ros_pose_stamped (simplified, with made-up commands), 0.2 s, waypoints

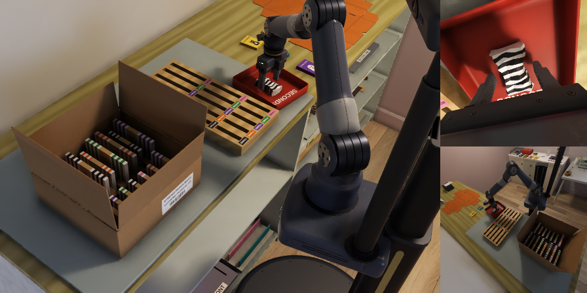R 382 -417 43, -1 0 -100, -39 -92 1, 69. Base. Camera 66 1012 1121, 23 -68 -70, -93 -37 6
pose: {position: {x: 0.3824, y: -0.4166, z: 0.0426}, orientation: {x: 0.980, y: -0.200, z: -0.003, w: 0.003}}
gripper: {position: 0.0693}
base: {forward: 0.0000, left: 0.0000, turn_left: 0.000}

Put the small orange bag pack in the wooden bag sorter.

pose: {position: {x: 0.3829, y: -0.4153, z: 0.0769}, orientation: {x: 0.980, y: -0.200, z: -0.003, w: 0.003}}
base: {forward: -0.0001, left: 0.0000, turn_left: 0.000}
